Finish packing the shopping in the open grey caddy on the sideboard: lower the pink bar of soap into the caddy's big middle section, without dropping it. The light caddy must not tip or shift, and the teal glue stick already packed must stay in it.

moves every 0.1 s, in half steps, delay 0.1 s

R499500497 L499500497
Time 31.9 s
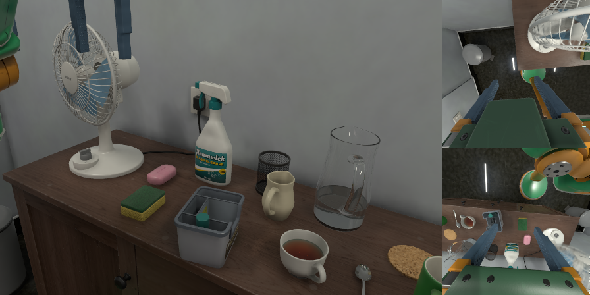C525 R455526386500600501413499550080e449483338 L364539473500600500586500449080e324494445

R501500498500502500500
R505502498502508501500
R513506498506518502500
R526508498509532503500
R537514498511546504500e517522482
R546520496513558506500e522530478
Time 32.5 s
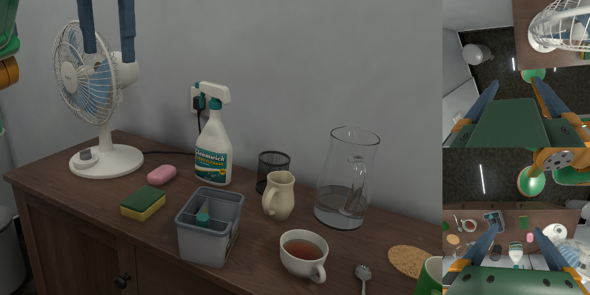C525 R459527386498600505423495564080e451486335 L364539473500600500586500449080e324494445

R554528495514570509500e525536477
R559536495515580511500e527544476
R562548498514586515500e531550477
R563562500512592521500e534556482
R562574504508598526500e534564486
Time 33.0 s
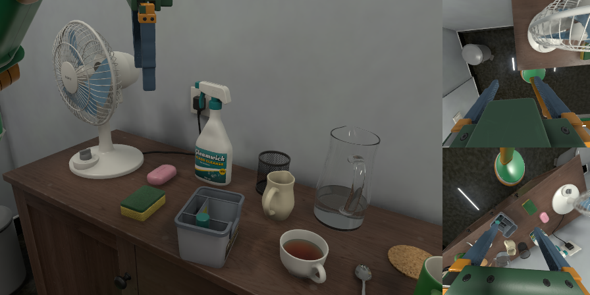C525 R474537386494598520482479596080e459498329 L365539473500600500586500449080e324494445

R556588510505600529500e536570493
R544600519500600530500e537574502
R531608532495598532500e538578513
R519614544492594531500e539580528
R505616554488590530500e537574540
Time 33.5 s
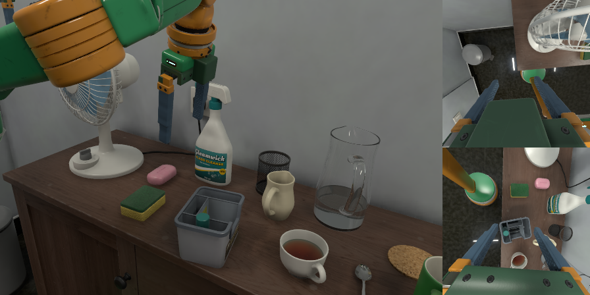C525 R485562392487595529567487573080e469518331 L365539473500600500586500449080e324494445

R490614566485584525500e531570551
R477606573483576519500e528564560
R467598579485568514500e522554567
R460584586487562506500e517542575
R454574586490556499500e511536580
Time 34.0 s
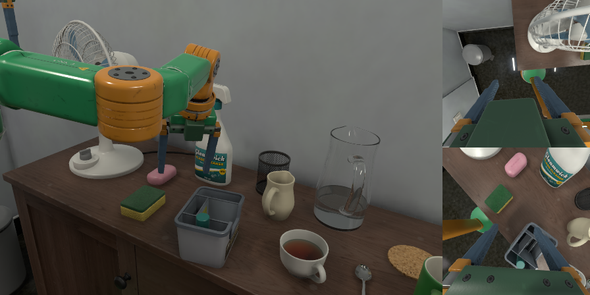C525 R480590410487596524598510514080e475534348 L365539473500600500586500449080e324494445

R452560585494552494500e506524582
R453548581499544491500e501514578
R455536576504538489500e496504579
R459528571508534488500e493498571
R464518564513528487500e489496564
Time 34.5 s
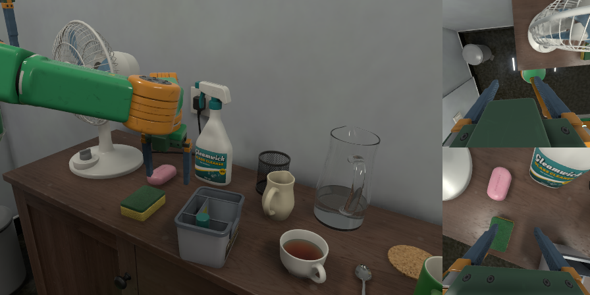C525 R468604432502597524596505474080e475537369 L364539473500600500586500449080e324494445

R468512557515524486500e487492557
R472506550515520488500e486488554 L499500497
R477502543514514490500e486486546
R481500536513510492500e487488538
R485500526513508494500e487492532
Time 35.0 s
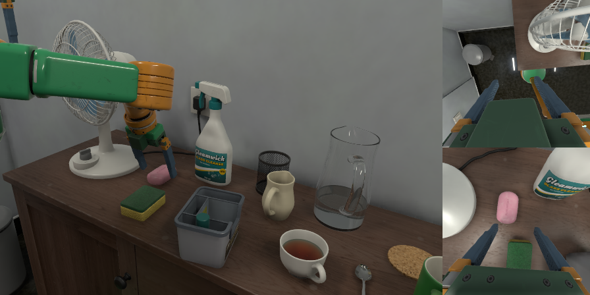C525 R460606445516593533590500457080e472534382 L364539473500600500586500449080e324494445

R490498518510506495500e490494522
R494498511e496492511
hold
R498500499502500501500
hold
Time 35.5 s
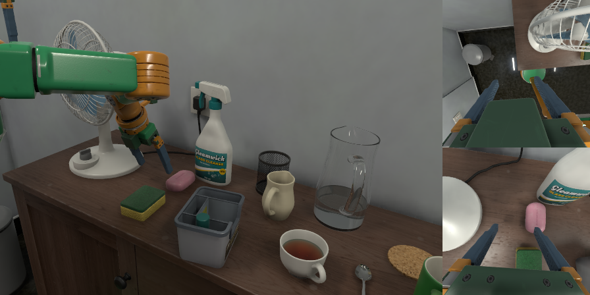C525 R458606449519591537589500454080e471533384 L364539473500600500586500449080e324494445

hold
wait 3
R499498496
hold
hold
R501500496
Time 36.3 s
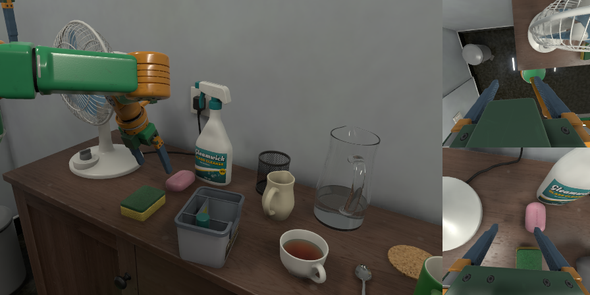C525 R458606449519591538589500454080e471533384 L364539473500600500586500449080e324494445

R515498486505500498500
R530496474511498493500
R544496464516496491500
R546496463518496489500
R538500471516498491500
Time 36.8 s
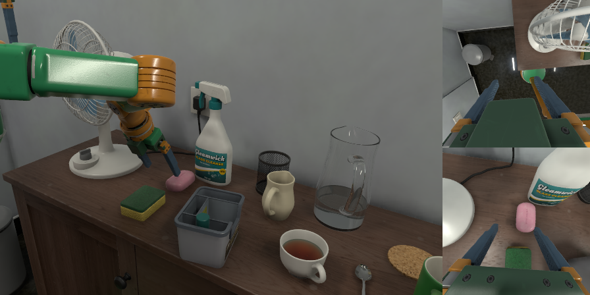C525 R466605443523585547590500456080e475534373 L364539473500600500586500449080e324494445

R525506481511498493500
R513506492
hold
R498500499
hold
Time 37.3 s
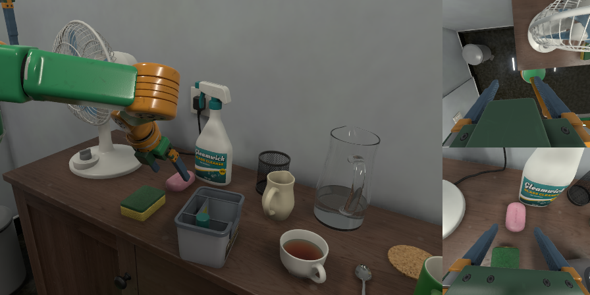C525 R470606441525582552590500457080e476535368 L364539474500600500586500449080e324494445

R498502499
R501520504
R503538510
R504546512
R505544510
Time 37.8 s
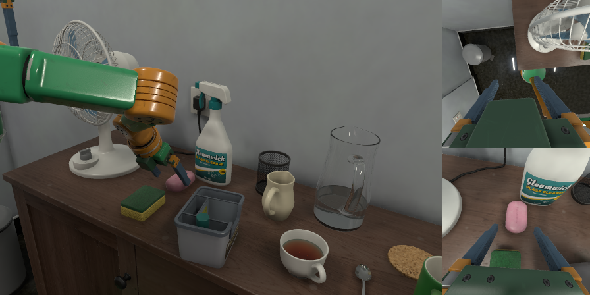C525 R470613443525582552590500457080e475538371 L364539473500600500586500449080e324494445

R502532505
R502518501
hold
R499502497
hold
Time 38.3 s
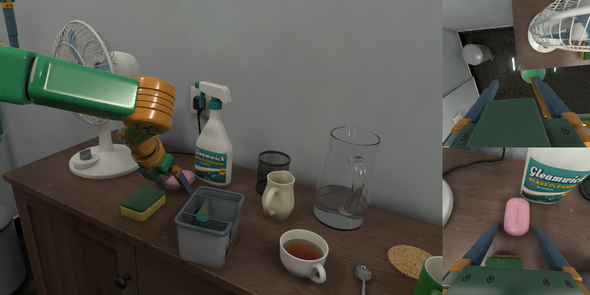C525 R471618444525582552590500457080e474541372 L364539473500600500586500449080e324494445

R498500499500500500460
R498498499500500500460e499496504
R499498497500500500460e499496504
R499498497500500500460e499498502
R501500498500500500490e499500502
R501500498501500498490e500496506
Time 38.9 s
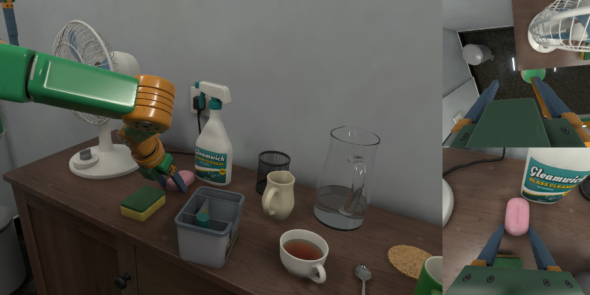C525 R470618444524582551590500457051e473540373 L364539473500600500586500449080e324494445

R499500497501500498490e500496506
R499500497500500500490
hold
hold
R499482496
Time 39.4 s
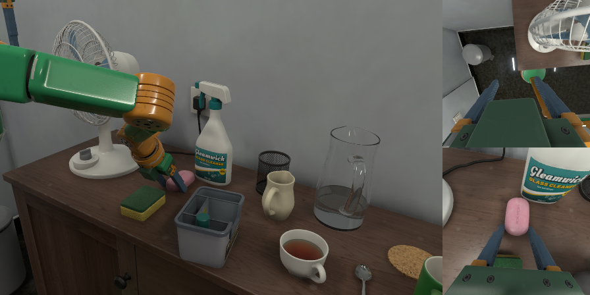C525 R471618444525582551590500457051e474540373 L364539473500600500586500449080e324494445

R500464494500498500500
R504450489491494501500
R508442482483492501500
R508442475473488499500
R510446472464484500500
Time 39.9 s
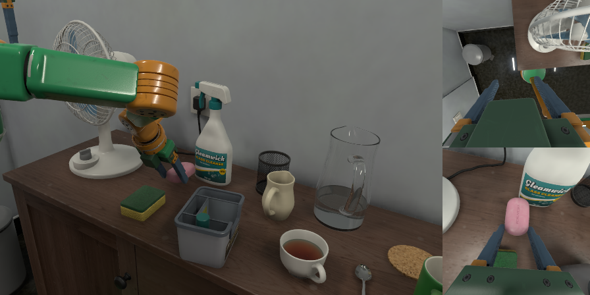C525 R472607441523586546592496461051e476531371 L365539473500600500586500449080e324494445

R513446467456480500500
R515442461451476500500
R519440451447474501500
R523438444445472500500
R528440438443472500500
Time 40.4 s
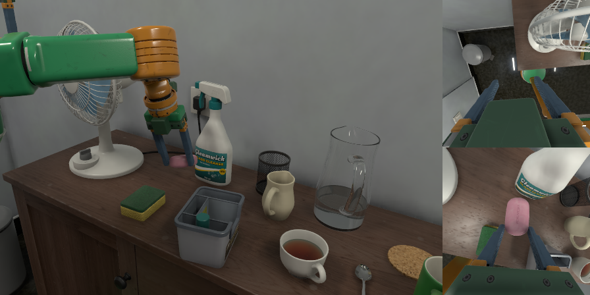C525 R478593431519598510597483485051e474520376 L365539473500600500586500449080e324494445

R530444436443472500500
R533448433441472499500
R534454431441472499500
R534460431442472497500
R537466430442474497500
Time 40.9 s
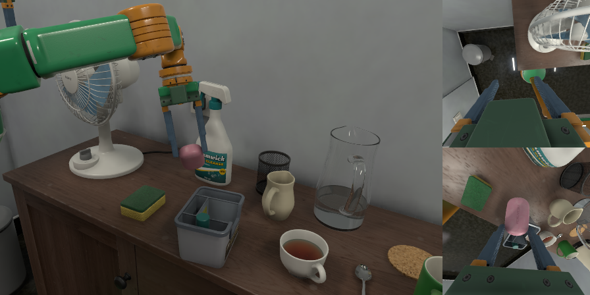C525 R487580415524591466596482519051e470516384 L364539473500600500586500449080e324494445

R537472430442474497500
R536480432442474497500
R535488436448474497500e490512522
R533494439456478498500
R526500448471486499500
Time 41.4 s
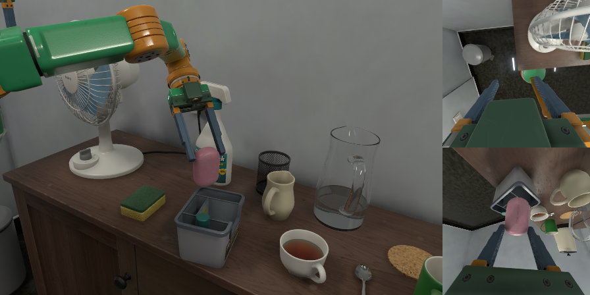C525 R497575398538565434588495546051e468518389 L365539473500600500586500449080e324494445

R520506460484492499500
R510504476
R501502490498500499500
hold
hold
